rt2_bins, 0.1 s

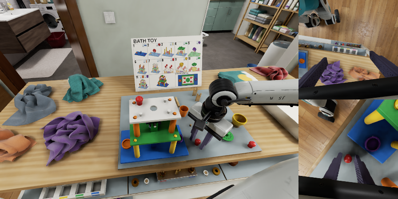R 318 -325 31, 1 0 -100, 97 23 1, 38. L 330 329 355, 0 0 -100, 0 100 0, 128. Base. Head -24 43. Camera 146 -34 521, 67 -30 -68, -41 -91 0

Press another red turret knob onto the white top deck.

0 128 128 128 128 128 128 255 128 128 128 128 128 128 0 128 128 128 128 128
